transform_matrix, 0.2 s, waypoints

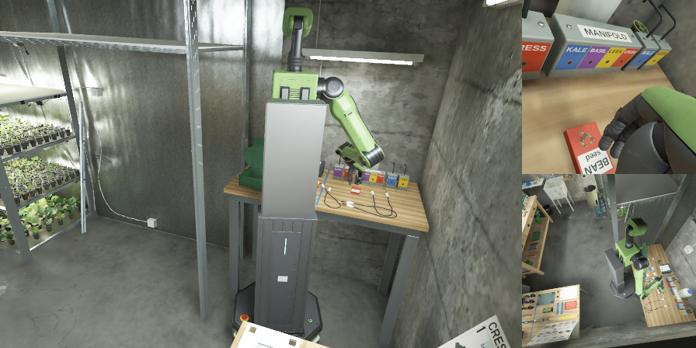R 278 -410 942, -10 7 -99, 28 -95 -10, 27, tips 15 26 124, 23 68 125, 6 68 125, -10 40 66. Base. Camera -1355 131 1688, 92 -1 -40, 1 -100 4
matrix: 0.954 0.284 -0.100 0.278 0.291 -0.954 0.070 -0.410 -0.075 -0.096 -0.993 0.942; gripper: 0.027; thumb: 0.015 0.026 0.124; index: 0.023 0.068 0.125; middle: 0.006 0.068 0.125; ring: -0.010 0.040 0.066
base: 0.000 0.000 0.000

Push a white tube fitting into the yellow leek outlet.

matrix: 0.998 0.017 -0.055 0.258 0.017 -1.000 -0.001 -0.460 -0.055 0.000 -0.999 0.942; gripper: 0.028; thumb: 0.015 0.025 0.124; index: 0.023 0.068 0.126; middle: 0.006 0.067 0.125; ring: -0.010 0.040 0.067
